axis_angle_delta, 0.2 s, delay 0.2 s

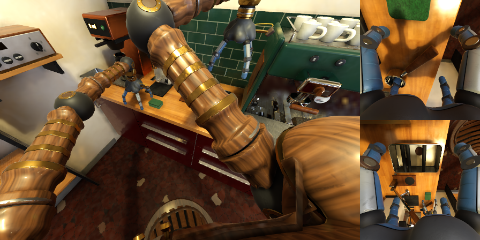R 595 -465 364, 0 0 -100, 0 100 0, 195, tips 0 -110 179, 109 0 179, 0 109 179, -109 0 179. L 925 22 30, 8 0 -100, -99 -7 -8, 184, tips 0 102 179, 101 0 179, 0 -102 179, -101 0 179. Camera 113 -27 630, 62 -23 -75, -34 -94 0

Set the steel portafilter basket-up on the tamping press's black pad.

right position: 0.0 0.0 0.0
left position: 0.1 -0.1 -0.2; rotation: -0.99 -0.14 0.00 1.4; gripper: 17.2; thumb: 0.0 -1.1 0.0; index: -1.7 0.0 0.0; middle: 0.0 0.1 0.0; ring: 1.7 0.0 0.0
